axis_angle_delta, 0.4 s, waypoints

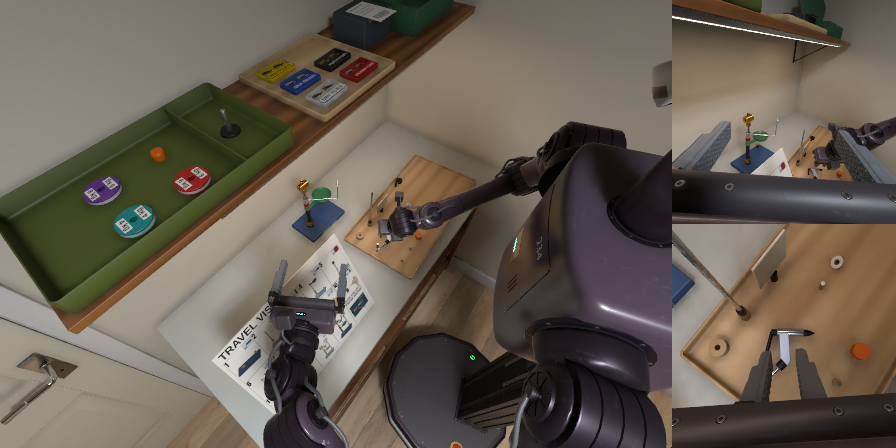R 403 -266 93, 22 -45 -86, -90 -44 0, 24. L 480 112 421, 28 -96 -8, -96 -28 3, 110. Base. Camera 297 355 988, 26 -52 -81, -92 -39 -5

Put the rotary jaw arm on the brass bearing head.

right position: 1.0 -2.3 -6.8; rotation: 0.50 -0.45 -0.74 0.7
left rotation: 0.94 -0.31 -0.11 0.1
base: 0.0 0.0 0.0
